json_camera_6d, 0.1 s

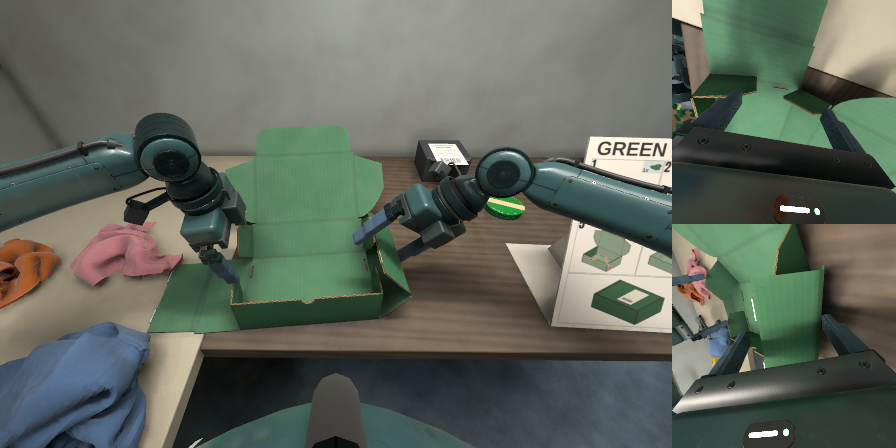R 80 37 483, -66 51 56, 75 32 58, 100. L -174 39 491, 9 61 79, -11 -78 61, 109. Base. Head 0 42. Camera 443, 0 -74 -67
{"right": {"position": [0.080, 0.037, 0.483], "rotation": [-0.115, -0.797, 0.592, 0.747, 0.324, 0.581], "gripper": 0.100}, "left": {"position": [-0.174, 0.039, 0.491], "rotation": [-0.990, 0.142, 0.004, -0.110, -0.783, 0.613], "gripper": 0.109}, "base": [0.000, 0.000, 0.000], "head": [0.000, 0.733]}

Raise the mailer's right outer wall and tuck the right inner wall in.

{"right": {"position": [0.079, 0.037, 0.483], "rotation": [-0.115, -0.797, 0.592, 0.747, 0.324, 0.581], "gripper": 0.100}, "left": {"position": [-0.174, 0.048, 0.492], "rotation": [-0.989, 0.149, -0.005, -0.120, -0.779, 0.616], "gripper": 0.097}, "base": [0.000, 0.000, 0.000], "head": [0.002, 0.731]}
